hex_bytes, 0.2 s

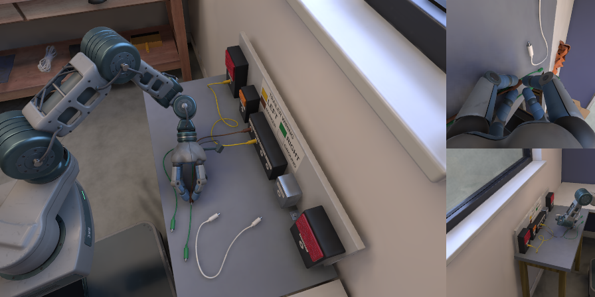R -97 730 306, 6 56 -83, -68 -58 -45, 19, tips 0 -20 158, 18 0 158, 0 18 158, -20 0 157. Base. Camera 1556, 0 84 54, 100 0 0

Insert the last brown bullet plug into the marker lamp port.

800800800800800800FEB8008757BB7568007A78007777A78B38007A0800800800
